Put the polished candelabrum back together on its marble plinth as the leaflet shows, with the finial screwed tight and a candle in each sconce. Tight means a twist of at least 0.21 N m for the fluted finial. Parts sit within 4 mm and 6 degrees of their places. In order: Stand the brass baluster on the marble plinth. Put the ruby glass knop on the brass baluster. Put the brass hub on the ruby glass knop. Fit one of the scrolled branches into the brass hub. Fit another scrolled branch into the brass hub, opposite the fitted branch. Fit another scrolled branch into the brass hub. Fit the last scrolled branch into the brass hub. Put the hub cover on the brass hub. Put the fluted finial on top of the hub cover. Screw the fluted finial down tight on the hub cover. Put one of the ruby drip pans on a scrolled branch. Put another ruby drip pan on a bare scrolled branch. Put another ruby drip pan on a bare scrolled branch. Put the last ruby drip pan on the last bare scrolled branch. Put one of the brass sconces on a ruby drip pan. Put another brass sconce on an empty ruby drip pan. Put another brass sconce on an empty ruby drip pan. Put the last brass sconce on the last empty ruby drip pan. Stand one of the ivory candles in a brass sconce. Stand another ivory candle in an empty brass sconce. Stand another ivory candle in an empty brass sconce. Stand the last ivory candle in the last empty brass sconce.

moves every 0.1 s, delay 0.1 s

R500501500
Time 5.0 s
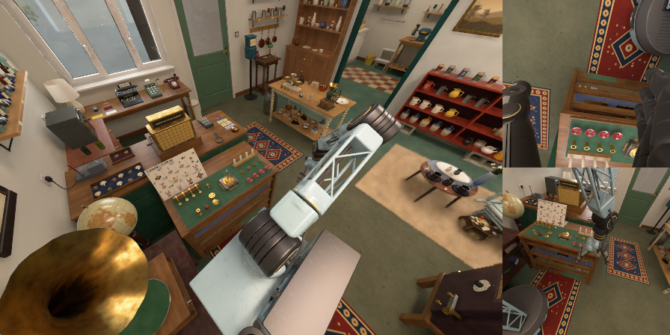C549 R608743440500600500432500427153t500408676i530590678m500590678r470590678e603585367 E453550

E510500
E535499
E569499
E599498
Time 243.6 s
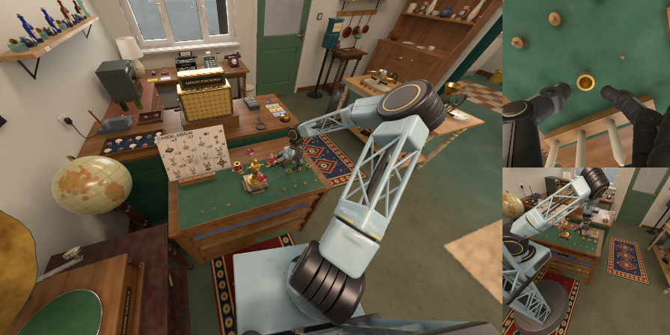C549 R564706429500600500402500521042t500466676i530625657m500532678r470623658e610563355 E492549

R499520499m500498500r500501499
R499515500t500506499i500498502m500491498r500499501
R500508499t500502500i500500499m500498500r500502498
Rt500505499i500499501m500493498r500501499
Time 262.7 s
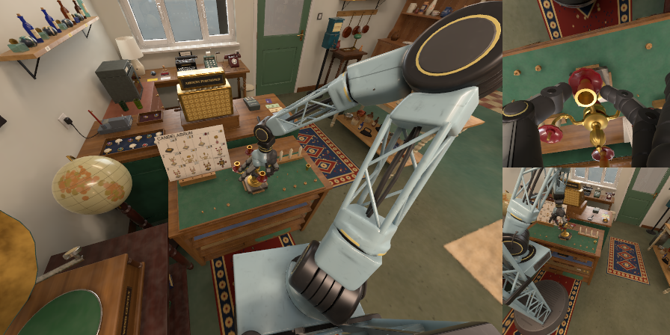C549 R517667385498600501400498494042t500467676i530616664m500531678r470616665e586524328 E492549

R500491500i500508493r500509493
R502483502500501500500i500504497
R515480510500502500500i500503497e511495484
R531482521500503500500i500503497r500502498e519500486
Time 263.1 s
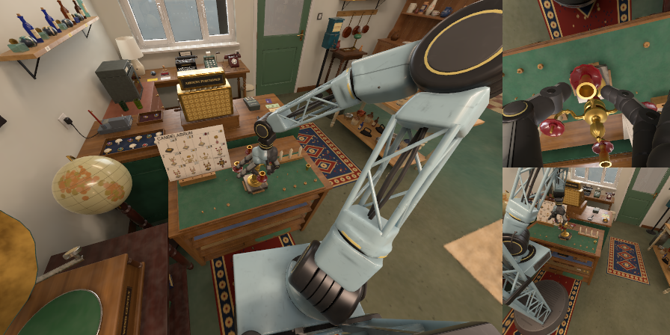C549 R519660387499600501400499495042t500466676i530622660m500531678r470624658e588522323 E492549

R543490529499504500500i500504496e523505492
R548499532499504500500i500504496e523510499
R549505534500504499500i500503497e523513503
R550507535500505499500
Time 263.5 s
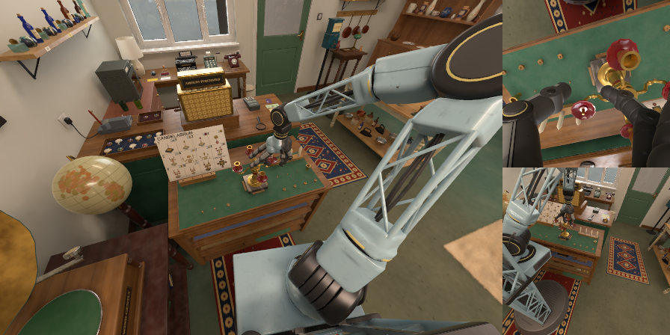C549 R538658400498600501400498501042t500466676i530621660m500531678r470624657e598527322 E492549

R550509534500505499500
R550511534501504499500i500503497
R549513533501504499500e521518510
R548516533500505499500i500503497e521521513
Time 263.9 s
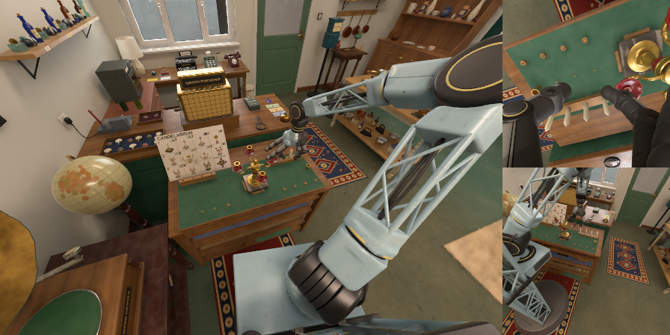C549 R560662414498600500400498508042t500466676i530619662m500531678r470624657e608535327 E492549

R547523533500505499500i500503497e519523516
R544528531501504499500i500503497e517525517
R541533529501503499500i500503497e516527518
R539538527501503499500i500503497e515529519
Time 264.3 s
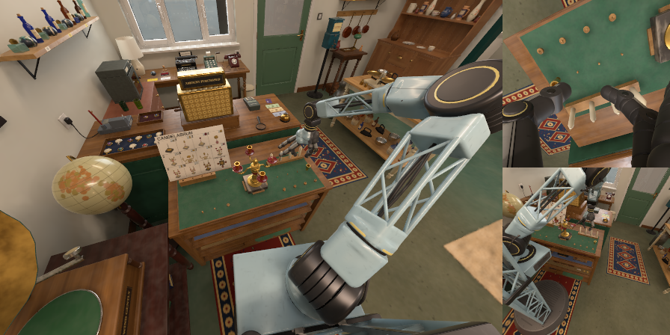C549 R579673428499600500401499514042t500466676i530617664m500531678r470624657e616547335 E492549

R536543526501504499500e514531520
R534545523501504499500i500505496e513532520
R531546521501503499500i500506495e511533520
R527544520501502499500i500505496e509531518
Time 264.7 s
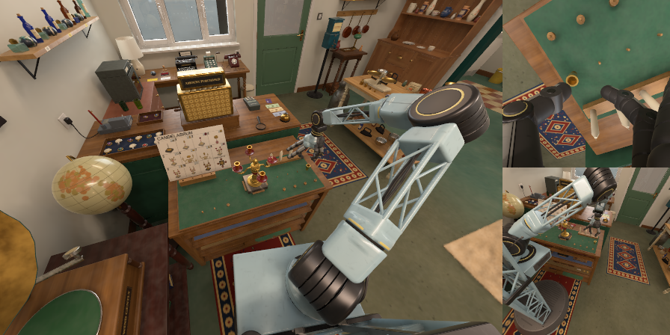C549 R594691437499600499402499519042t500466676i530618663m500531678r470624657e623562344 E492549

R518536514i500505496e506524514
R509526507501501499500i500505496e503514509
R502513503i500505496
R500505501
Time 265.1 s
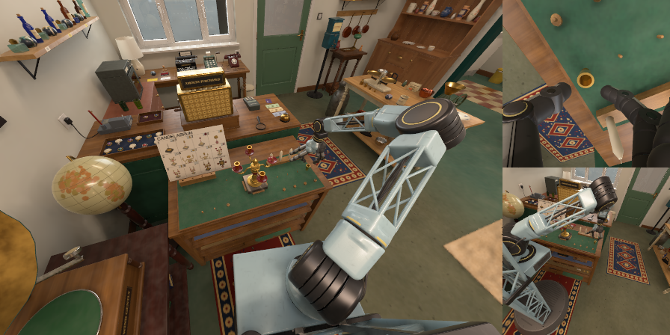C549 R599703441499600499402500521042t500466676i530623659m500531678r470624657e625571349 E492549

hold
Ri500502498
hold
R499506499
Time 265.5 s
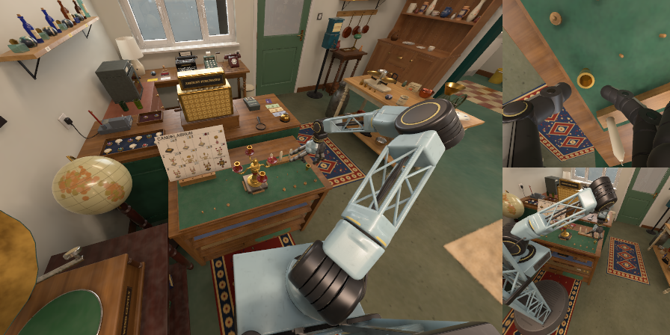C549 R599703441500600500402500521042t500466676i530623659m500531678r470624657e625571349 E492549

R499512498
R499518497
R500521498t500502500i500502498m500498500
R500520498m500497499
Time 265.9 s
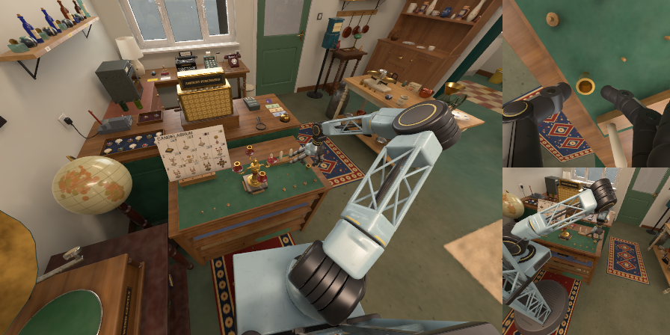C549 R599709441500600500402500521042t500467676i530623659m500531678r470624657e625573351 E492549

R500516499t500507498i500499501m500490497r500496504
R499508500t500501500i500502498m500498500r500501500
Ri500503497m500502501
R500501500
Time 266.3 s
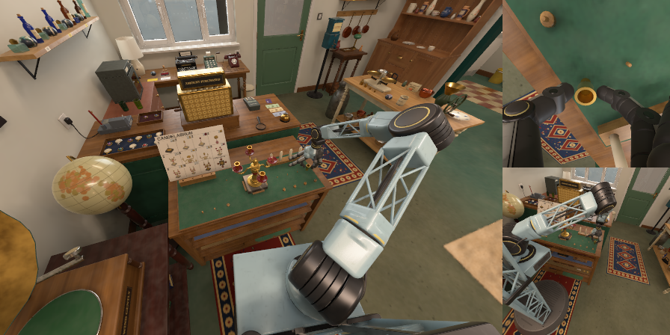C549 R599713440500600500402500521034t500470675i530622660m500527677r470624658e625575352 E492549

Rt500501501m500500501r500501499
Rt500504500i500503497m500495500
Rt500508500m500491500
Rt500505500m500495500
Rt500505500m500495500
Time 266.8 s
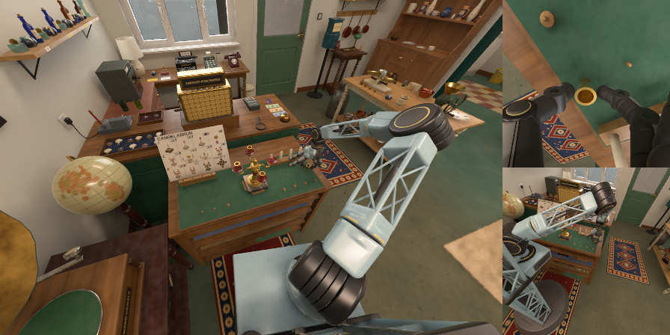C549 R599713440500600500402500521026t500474676i530621660m500523678r470623658e625575352 E492549

Rt500502499m500497499r500501499
Rt500507498i500501499m500488496r500498501
Rt500512495i500497503m500481492r500495504
R500500500t500514495i500493505m500479491r500492506
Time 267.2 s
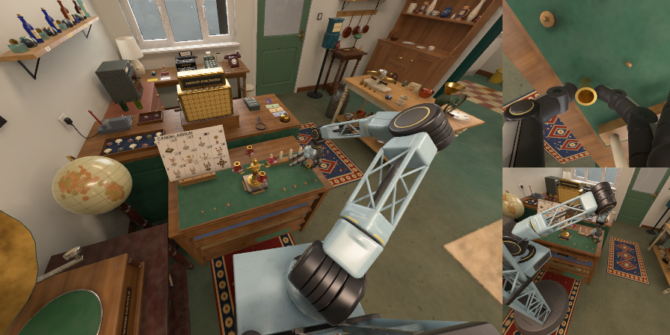C549 R599713440500600500402500521022t500475676i530620661m500521678r470620661e625575352 E492549

R500496500t500514495i500492506m500479492r500494505
R500490500i500492506r500496503
R500483500i500492505r500498501e501489491
R500478500i500494504e501487490
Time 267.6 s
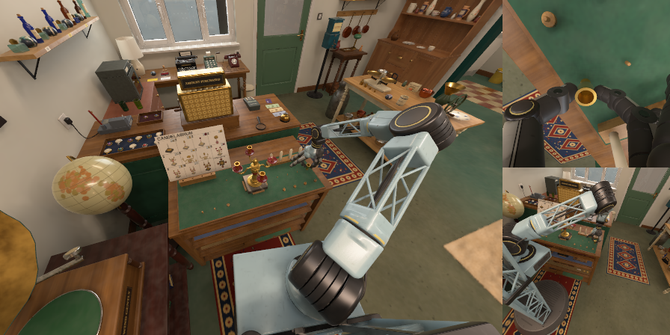C549 R599710440500600500402500521021t500476675i530611668m500520677r470610669e625573350 E492549

R500481500i500496502r500498501
R499487500i500495503r500495503
R499494500
Ri500495503r500495503
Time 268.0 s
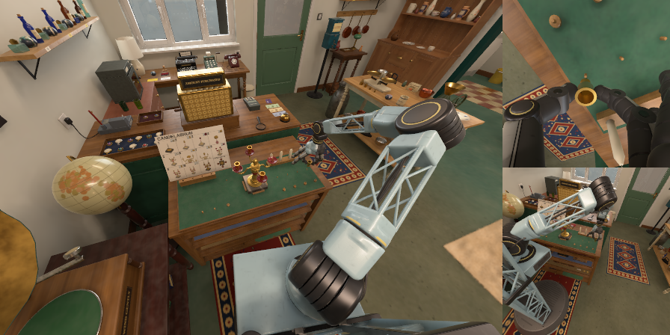C549 R599703440500600500402500521021t500476675i530604672m500520677r470606671e625570348 E492549

hold
hold
R495497498500501500500i500499500r500498501
R489492496500504500500
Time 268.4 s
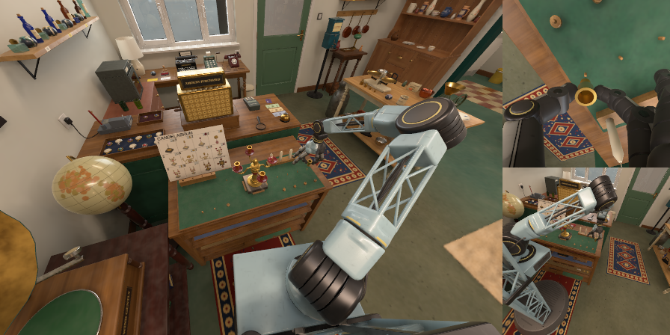C549 R599703440500600500402500521021t500476675i530600674m500520677r470603673e624569348 E492549

R479485493500507500500
R471480491500510500500i500497501r500498501
R463475489501512500500e480471493
R459471487501514500500i500496501e478469491
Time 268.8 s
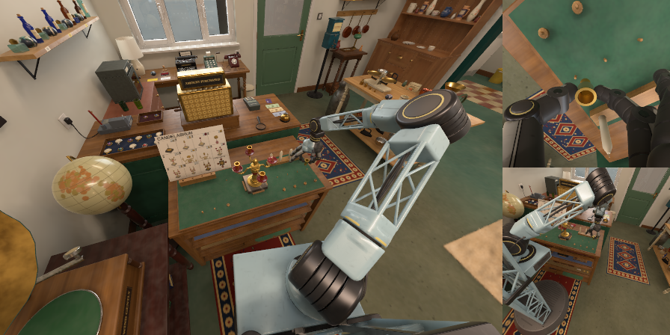C549 R589695437500600500405500532021t500476675i530598675m500520677r470601674e618559346 E492549

R458470486500515501500
R458469487500515501500
R457470487500514501500
R456470487499514500500
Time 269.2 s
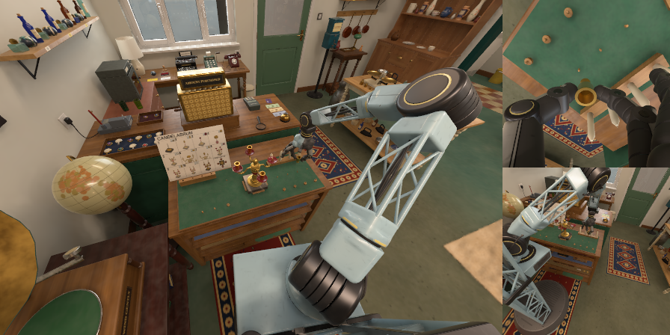C549 R571682432500600502415499552021t500476675i530595676m500520677r470600674e606546343 E492549

R457470486499515500500e472473489
R457470487500515501500
R457471486500515501500
R458472487500514500500
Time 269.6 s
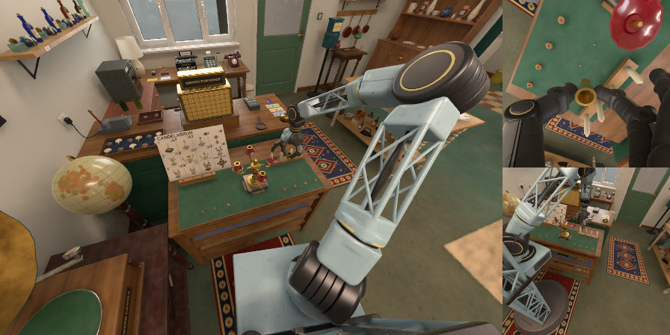C549 R553669426500600502428498569021t500476675i530595676m500520677r470600674e593534338 E492549

R460477488500513500500
R466482489500512501500
R476492492500509501500e488492496
R485501496499505500500e495498500
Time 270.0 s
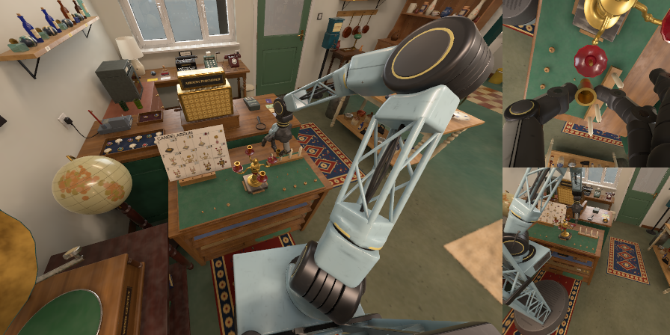C549 R537659421501600503443498582021t500476675i530595676m500520677r470600674e583527334 E492549

R494504498
R498502500500500501500
hold
hold
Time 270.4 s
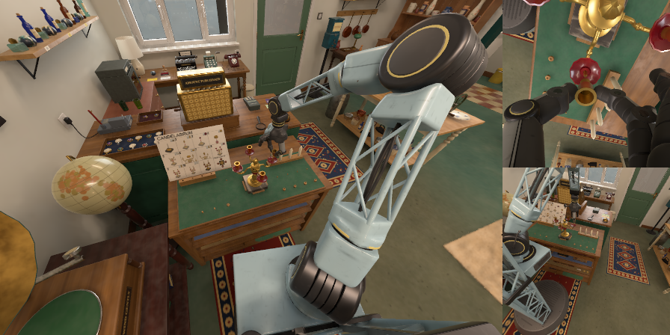C549 R535660420500600503445498584021t500476675i530595676m500520677r470600674e583528335 E492549

R499502500
R498502498
R498503497
R497504497
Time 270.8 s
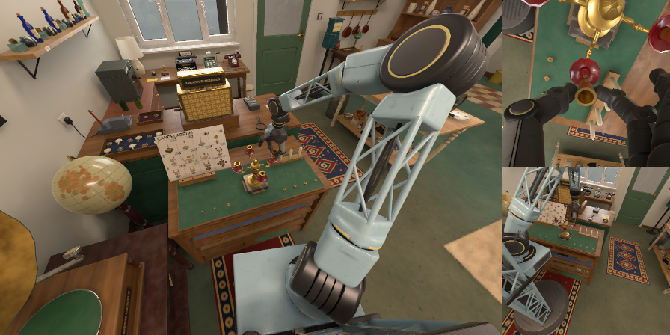C549 R534660420500600503445498583021t500476675i530595676m500520677r470600674e582528335 E492549

R497504498
R498505498
R499506499
R499506500
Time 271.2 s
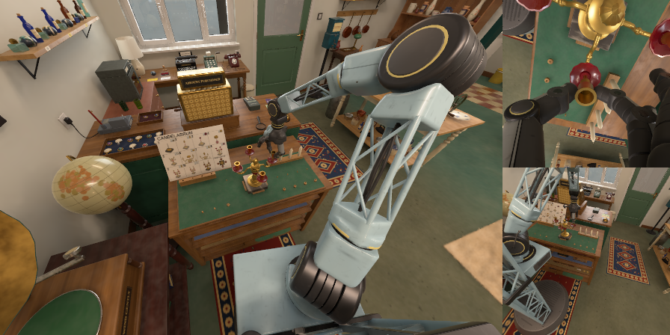C549 R533662419500600503445498583021t500476675i530595676m500520677r470600674e582528336 E492549

R500506500
R500506500
R500506500
R500506499
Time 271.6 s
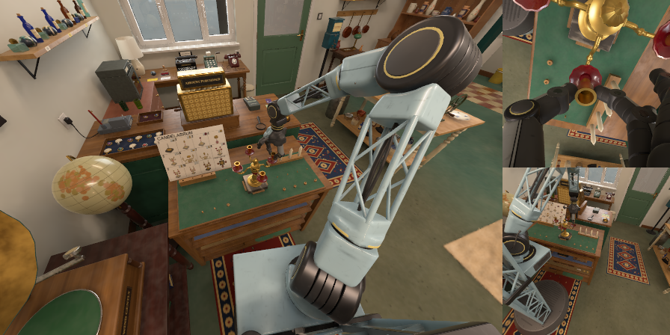C549 R533664419500600503445498583021t500476675i530595676m500520677r470600674e582529337 E492549

R500506499
R500505499
R500505499
R500504499
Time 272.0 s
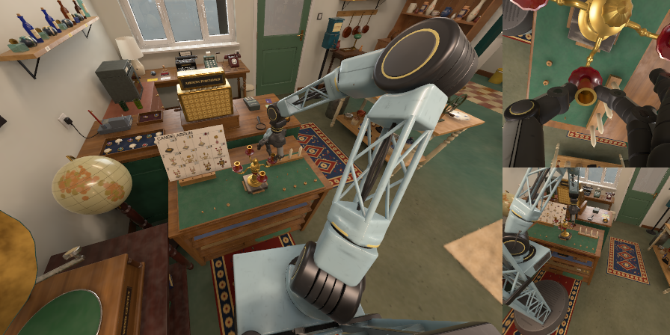C549 R533666419500600503445498583021t500476675i530595676m500520677r470600674e582530338 E492549

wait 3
Rt500507498m500489497
R500501500t500499500m500499500
Rm500501500
hold
Rt500499500
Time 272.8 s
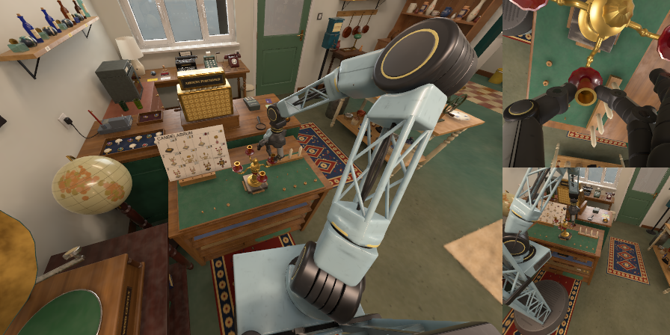C549 R533667418500600503445498583025t500474676i530595676m500522678r470600674e582530338 E492549

Ri500502499m500501500r500502499
Rt500495500i500504498m500505500r500503498
Rt500490500i500516492m500510500r500513492
Rt500492500i500520489m500508500r500515490
Rt500496500i500516490r500515490
R500500500i500513490r500512490
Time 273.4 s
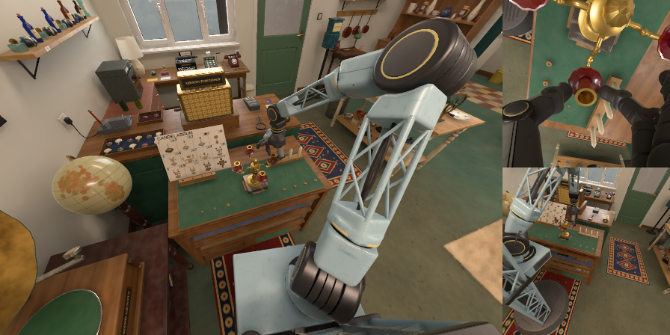C549 R533667418500600503445498583042t500466676i530612667m500531678r470613666e582530338 E492549

R500492500i500510492r500509493
R500483503
R502481518
R504488536499500500500r500504496e504513517
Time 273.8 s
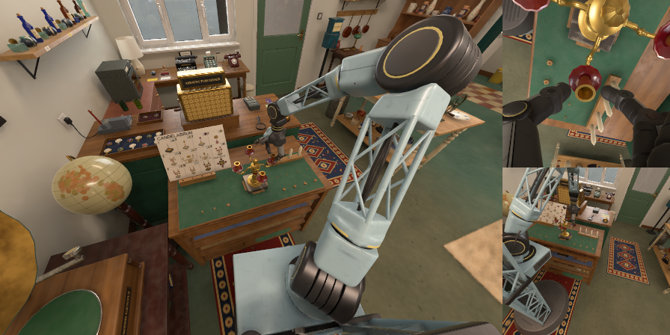C549 R533662420500600503445498583042t500466676i530624658m500531678r470621660e581528337 E492549

R505510547i500501499e506527534
R504531548499500500500t500501500m500499500e504537542
R504544544499500500500t500505500m500496500r500503497e502541543
R504548540t500503499i500499501m500495499r500503497e500541540
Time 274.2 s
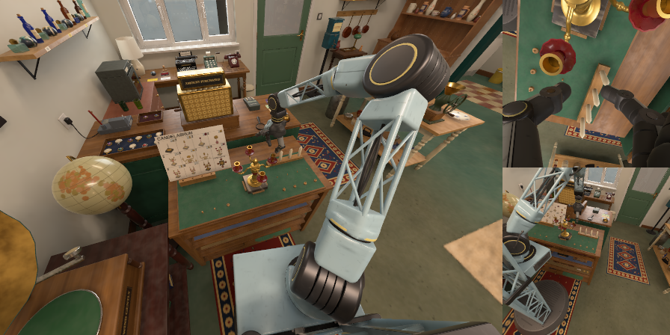C549 R535667438500600500445500583042t500466676i530625657m500531678r470621660e584543353 E492549

R504550535t500501500i500501500m500499500r500504496e498539536
R503549529t500502500m500499500r500504496e497536531
R502540519t500504499i500498502m500493498r500503497e497526521
R501529509501500500500t500500501i500499500m500499500r500505496e498516512
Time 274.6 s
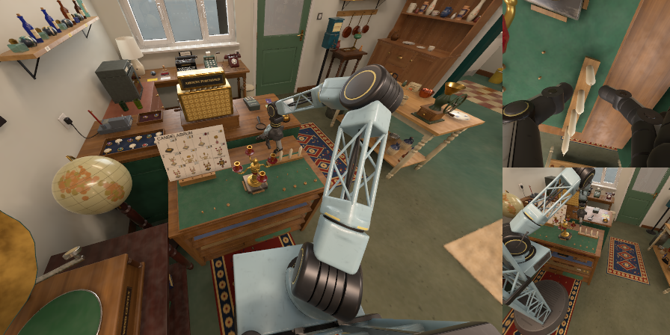C549 R536688452500600499445501584035t500469675i530625657m500528678r470620661e583560367 E492549

R500515503t500501500m500498500r500505496e499506504
Rt500500501i500502498m500503502r500503497e499499500
Ri500505496m500502501r500503497
hold
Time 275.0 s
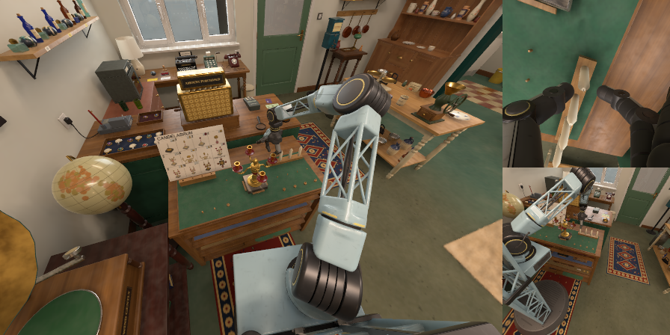C549 R536693454500600500445500584033t500471676i530621661m500526678r470623659e582562369 E492549

R500502499i500503497
R500507499
R500513498
R500520498
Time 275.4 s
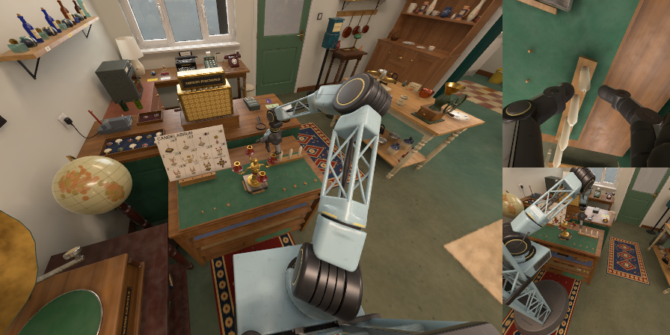C549 R536694454500600500445500584033t500471676i530625657m500527678r470624657e582563369 E492549

R500524498t500502500m500498500
R500522499t500503499i500499501m500496499r500499501
R500516500t500506498i500495504m500490497r500495504e501506503
R500509500t500501500i500500501m500498500r500501500e502503501
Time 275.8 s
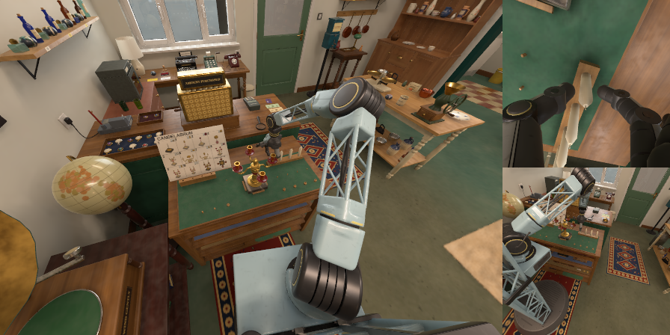C549 R536703453500600500445500584029t500473676i530624657m500525678r470624657e582567372 E492549

Ri500501499m500502501e501500499
hold
Rt500501501m500500501r500501499
Rt500505500m500495500
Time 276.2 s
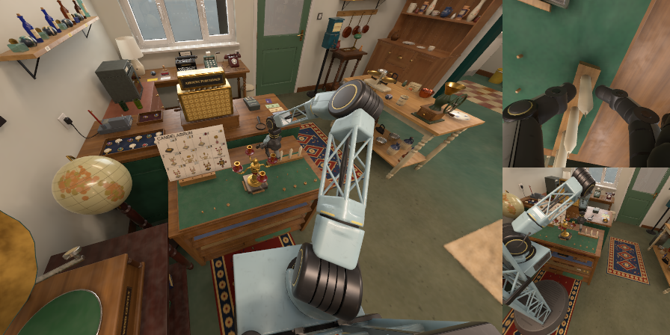C549 R536704453500600500445500584028t500473676i530624657m500524678r470624657e582567372 E492549

hold
Rt500505500m500495500
Rt500505500m500496500
Rt500503499m500496499r500500501
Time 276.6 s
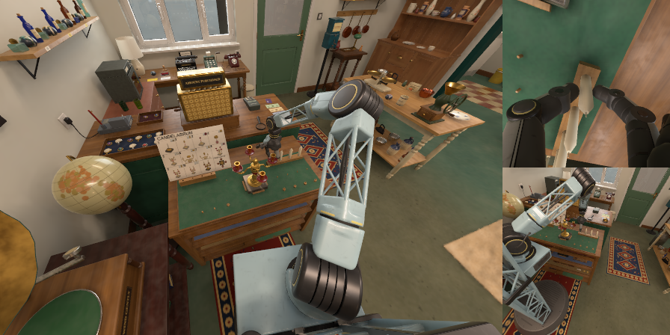C549 R536704453500600500445500584017t500479676i530624657m500519678r470624657e582567372 E492549

Rt500506498i500495504m500490496r500495504
Rt500510496i500493506m500483493r500493506
R500500499t500510496i500492506m500483493r500492506
R500497499t500511496i500492506m500483493r500492506
